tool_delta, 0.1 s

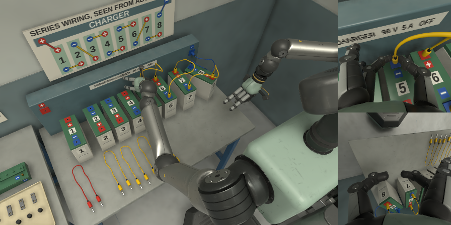R 368 932 711, -28 95 -16, -81 -32 -49, 24, tips 0 -22 129, 23 100 131, 0 20 131, -23 100 132. L -128 964 868, -25 61 75, 97 11 23, 9, tips 0 16 144, 23 -81 144, 0 -11 146, -23 -78 145. Base. Camera 1918, 2 82 57, 100 -2 0

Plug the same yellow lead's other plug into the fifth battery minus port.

R500500500500500500499t500500500i500503497m500500500r500504496 L484500510500500500491t500478490m500532480r500500500 B500500500
